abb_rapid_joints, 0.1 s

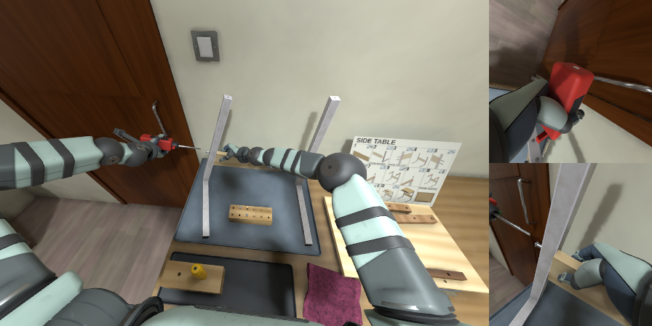R joints 100 -4 40 61 -10 0 2, 626 161 177, -9 73 -68, 97 22 11, 9, tips 12 27 105, 18 49 105, 7 50 105, -11 50 103. L joints 142 53 16 108 19 23 110, 616 383 275, 99 -15 -2, -4 -36 93, 11, tips 17 -26 101, 18 -52 104, 3 -46 101, -11 -54 101. Torso joints 709. Base. Head 6 48. Camera 135 11 701, 67 6 -74, 10 -100 0
T_ROB_R: MoveAbsJ [99.8,-4.0,39.7,61.1,-10.0,0.1,1.9], vmax, fine, tool0;
T_ROB_R: g_MoveTo 9.3;
T_ROB_R: Set_thumb [12.1,27.2,104.9];
T_ROB_R: Set_index [18.0,48.6,104.8];
T_ROB_R: Set_middle [6.5,49.6,104.6];
T_ROB_R: Set_ring [-10.6,50.4,102.6];
T_ROB_L: MoveAbsJ [142.5,53.2,16.4,107.7,19.1,22.7,110.1], vmax, fine, tool0;
T_ROB_L: g_MoveTo 10.7;
T_ROB_L: Set_thumb [17.1,-25.6,100.6];
T_ROB_L: Set_index [17.7,-51.5,104.1];
T_ROB_L: Set_middle [3.1,-46.2,101.0];
T_ROB_L: Set_ring [-10.6,-53.9,101.2];
Set_torso [709.1];
Set_base [0.0,0.0,0.0];
Set_head [5.5,47.8];

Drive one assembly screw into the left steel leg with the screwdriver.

T_ROB_R: MoveAbsJ [99.5,-3.9,39.5,61.1,-10.1,0.1,1.7], vmax, fine, tool0;
T_ROB_R: g_MoveTo 0.0;
T_ROB_R: Set_thumb [15.1,66.2,82.9];
T_ROB_R: Set_index [16.0,27.6,93.8];
T_ROB_R: Set_middle [4.5,33.6,95.6];
T_ROB_R: Set_ring [-9.6,44.4,100.6];
T_ROB_L: MoveAbsJ [142.6,53.1,16.5,107.7,19.4,22.5,110.3], vmax, fine, tool0;
T_ROB_L: g_MoveTo 0.0;
T_ROB_L: Set_thumb [23.1,-63.6,78.6];
T_ROB_L: Set_index [15.4,-18.9,87.9];
T_ROB_L: Set_middle [3.4,-43.0,99.7];
T_ROB_L: Set_ring [-10.0,-49.8,100.0];
Set_base [-0.2,-0.1,0.0];
